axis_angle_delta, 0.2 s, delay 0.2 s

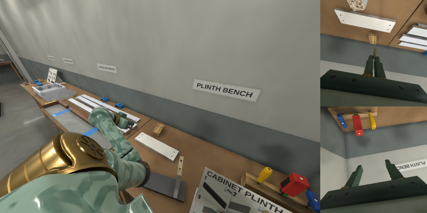R 556 -139 429, 74 35 -57, -42 91 1, 66. L 291 563 286, 72 17 -68, -22 98 2, 6. Base. Head 49 31. Camera 91 70 704, 57 65 -51, 75 -66 0

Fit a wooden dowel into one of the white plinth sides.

right position: 0.0 -0.2 0.1; rotation: -0.22 -0.75 -0.63 0.1
left position: -7.7 -2.8 1.3; rotation: -0.01 0.00 -1.00 15.9; gripper: 0.0
base: 0.0 0.0 0.0
